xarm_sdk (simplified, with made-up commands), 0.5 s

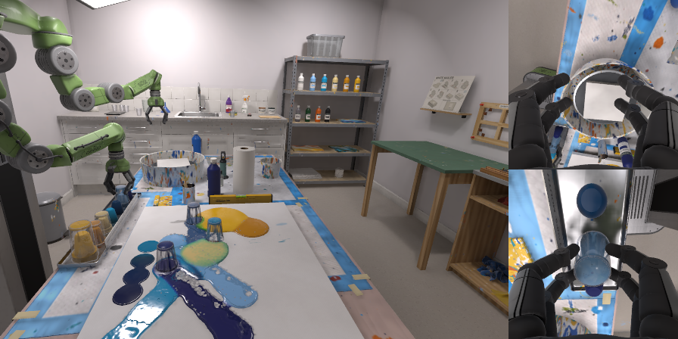R 298 94 76, 0 0 -100, -100 2 0, 31, tips 19 -24 146, 18 23 146, -18 24 146, -18 -25 146. L 378 635 300, 0 0 -100, 97 25 0, 61, tips 18 39 147, 18 -38 147, -18 -38 147, -18 39 147. Base. Camera 685 -1115 559, 16 94 -31, 99 -16 3
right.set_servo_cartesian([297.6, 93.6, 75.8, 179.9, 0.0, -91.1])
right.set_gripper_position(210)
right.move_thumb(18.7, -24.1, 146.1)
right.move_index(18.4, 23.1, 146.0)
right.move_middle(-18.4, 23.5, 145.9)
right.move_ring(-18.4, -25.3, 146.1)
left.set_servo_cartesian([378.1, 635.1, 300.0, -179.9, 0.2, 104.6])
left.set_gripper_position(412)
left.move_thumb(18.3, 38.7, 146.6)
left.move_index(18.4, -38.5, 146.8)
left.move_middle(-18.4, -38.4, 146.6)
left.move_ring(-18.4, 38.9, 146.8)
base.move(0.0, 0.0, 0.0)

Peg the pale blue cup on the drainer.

right.set_servo_cartesian([297.6, 94.0, 61.3, 180.1, 0.2, -91.1])
right.set_gripper_position(113)
right.move_thumb(18.6, -16.3, 144.1)
right.move_index(18.4, 11.6, 142.3)
right.move_middle(-18.4, 12.0, 142.3)
right.move_ring(-18.4, -12.6, 142.2)
left.set_servo_cartesian([377.8, 635.1, 300.1, -179.9, 0.1, 104.6])
left.set_gripper_position(415)
left.move_thumb(18.2, 38.9, 146.6)
left.move_index(18.4, -39.5, 146.9)
left.move_middle(-18.4, -38.7, 146.6)
left.move_ring(-18.4, 39.3, 146.8)
base.move(0.0, 0.2, 0.0)
